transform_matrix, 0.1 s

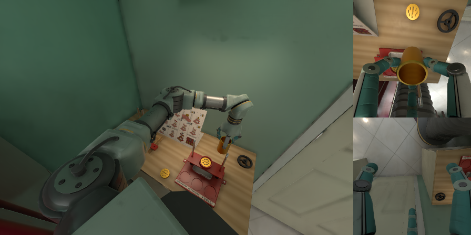R 400 -289 338, 0 0 -100, 37 93 0, 142, tips 0 -82 147, 71 41 147, -71 41 147. L 563 148 237, 1 0 -100, 72 -69 1, 52, tips 0 35 146, 29 -17 146, -29 -17 146. Base. Head 44 39. Camera 90 58 743, 56 53 -64, 69 -72 0
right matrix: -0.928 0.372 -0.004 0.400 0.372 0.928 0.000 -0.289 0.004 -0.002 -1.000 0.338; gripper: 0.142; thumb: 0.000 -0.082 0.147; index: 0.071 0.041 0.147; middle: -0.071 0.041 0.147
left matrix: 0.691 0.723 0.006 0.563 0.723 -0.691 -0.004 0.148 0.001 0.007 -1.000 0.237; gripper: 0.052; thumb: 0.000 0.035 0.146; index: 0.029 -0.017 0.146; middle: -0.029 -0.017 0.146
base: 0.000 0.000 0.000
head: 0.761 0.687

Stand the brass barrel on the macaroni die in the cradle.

right matrix: -0.928 0.372 -0.003 0.399 0.372 0.928 -0.001 -0.288 0.003 -0.002 -1.000 0.338
left matrix: 0.734 0.679 0.002 0.489 0.679 -0.734 -0.007 0.182 -0.003 0.007 -1.000 0.228; gripper: 0.037; thumb: 0.000 0.013 0.138; index: 0.003 0.000 0.134; middle: -0.003 -0.001 0.133
